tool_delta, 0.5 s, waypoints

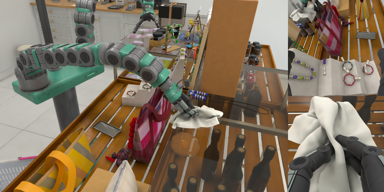R 200 546 755, 70 68 -22, -30 -1 -95, 0, tips 0 -6 147, 12 7 148, -12 6 148. L 13 383 1385, -8 45 -89, -90 35 25, 126, tips 0 75 145, 12 -74 147, -12 -74 147. Camera 850, 0 53 85, 100 0 0

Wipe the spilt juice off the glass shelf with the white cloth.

R498499502500500500501t500532479i500473485m500476487 L500500500
